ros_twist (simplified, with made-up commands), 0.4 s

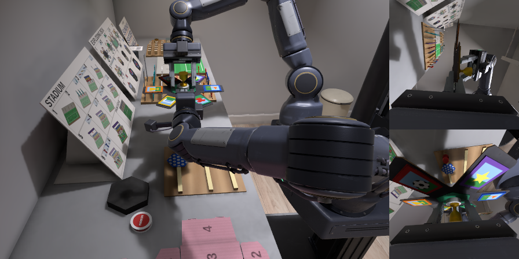R 472 -114 232, 0 71 -71, -100 0 0, 50. L 471 -78 215, 0 -100 2, 0 2 100, 2. Base. Camera 491 612 567, -6 -82 -57, -100 7 1

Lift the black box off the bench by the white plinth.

right_twist: {linear: {x: -0.002, y: -0.087, z: 0.012}, angular: {x: 0.12, y: 0.00, z: 0.00}}
right_gripper: {position: 0.050}
left_twist: {linear: {x: 0.000, y: 0.000, z: 0.000}, angular: {x: 0.00, y: 0.00, z: 0.00}}
left_gripper: {position: 0.000}
cmd_vel: {linear: {x: 0.000, y: 0.000}, angular: {z: 0.000}}
